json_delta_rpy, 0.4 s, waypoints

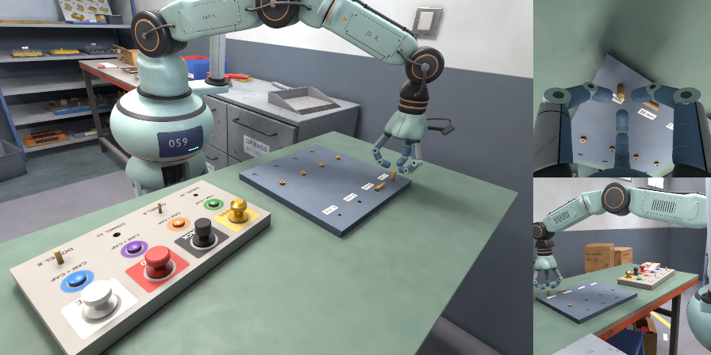R 572 367 55, 1 0 -100, 18 -98 0, 28, tips 0 -22 133, 19 11 132, -19 11 132. Base. Camera 922 -316 383, -70 53 -47, 59 81 4

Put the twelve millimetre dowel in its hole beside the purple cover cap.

{"arm": {"position": {"x": -0.8, "y": 0.5, "z": -14.1}, "rotation": {"roll": 0.1, "pitch": 0.0, "yaw": 0.0}, "grip": 0.13, "thumb": {"thumb_x": 0.0, "thumb_y": 6.0, "thumb_z": 0.0}, "index": {"index_x": -4.0, "index_y": -2.0, "index_z": 0.0}, "middle": {"middle_x": 4.0, "middle_y": -2.0, "middle_z": 0.0}}, "base": {"forward": -0.8, "left": -0.1, "turn_left": 0.0}}
